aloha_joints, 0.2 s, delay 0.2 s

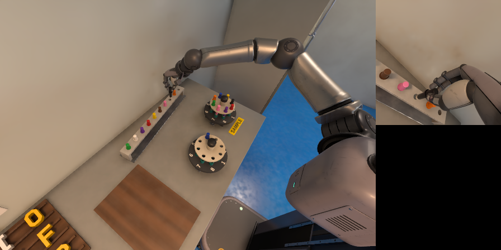R joints 113 28 51 69 -87 -44 47, 673 -144 127, 0 1 -100, 100 -5 0, 6, tips 13 30 104, 20 49 105, 5 49 106, -8 34 52. Torso joints 770. Base. Camera 304 323 630, 30 -54 -79, -82 -57 8
[1.966, 0.483, 0.887, 1.198, -1.520, -0.768, 0.823, 0.08, 0.013, 0.030, 0.104, 0.020, 0.049, 0.105, 0.005, 0.049, 0.106, -0.008, 0.034, 0.052, 0.770, 0.000, 0.000, 0.000]

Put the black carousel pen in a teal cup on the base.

[2.292, 0.529, 0.797, 1.721, -1.675, -1.022, 1.471, 0.00, 0.013, 0.037, 0.102, 0.019, 0.046, 0.105, 0.005, 0.045, 0.104, -0.008, 0.035, 0.049, 0.770, 0.000, 0.000, 0.000]
